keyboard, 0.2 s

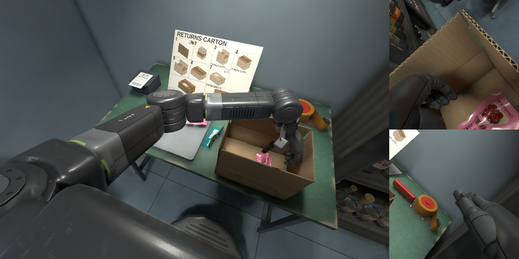R 494 359 181, 3 96 28, 12 -28 95, 30, tips 56 104 75, 27 144 97, 4 154 102, -17 145 98, -40 123 85. L 279 530 268, -19 98 8, -91 -21 36, 69, tips 15 -5 125, 21 -88 126, 3 -89 125, -12 -89 122, -28 -90 109. Base. Head 22 53. Camera 1400, -1 81 59, 100 1 0

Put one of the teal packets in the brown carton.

R> x1 L> r3
